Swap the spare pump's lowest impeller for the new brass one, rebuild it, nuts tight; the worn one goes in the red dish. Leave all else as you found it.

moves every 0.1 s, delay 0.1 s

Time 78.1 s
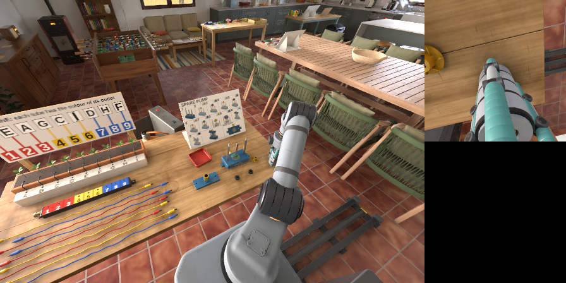C544 R591692411500600500556500583056e572581369

R500500499500500500507
hold
hold
R500499500500500500507
R500492500
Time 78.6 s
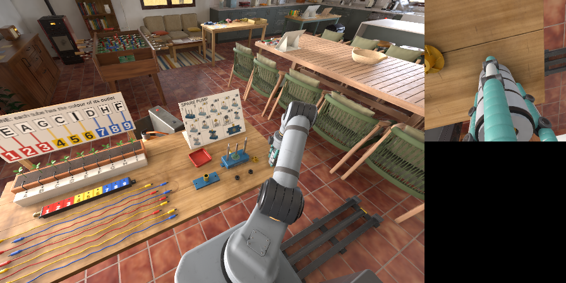C544 R591692411501600500556499583063e572581369

R500483500
R499470500
R499460500
R500453500
R499451500499500501463
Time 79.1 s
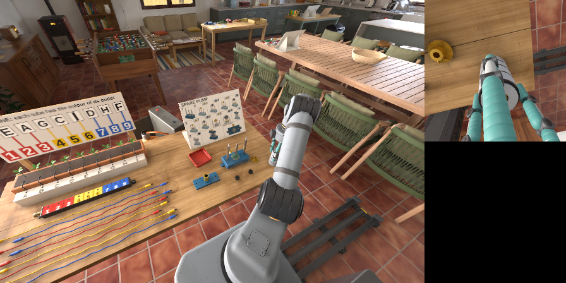C544 R591677411501600501556499583070e570574366

R496455500499502501500
R490461500499504500500
R478466501499507500500
R466468502500510500500
R457473503500511500500
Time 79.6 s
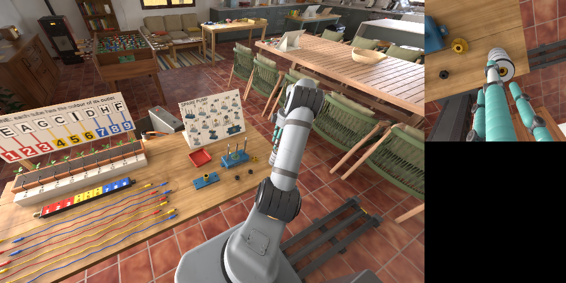C544 R584655411500600501563499578045e564563360

R453478503499511500500
R451483503499511500500
R450487503499512501500
R449491503499512501500
R449495503499511500500
